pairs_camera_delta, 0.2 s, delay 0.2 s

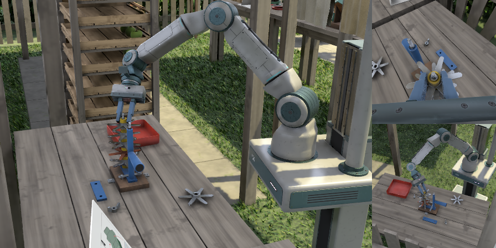R -210 -16 1584, -13 92 -37, -98 -7 16, 26. Camera 791, 1 -93 -38

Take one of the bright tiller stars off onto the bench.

position x=+0 y=-57 z=-22 rotation rx=+0.0 ry=+0.4 rz=+0.2 grip=-9
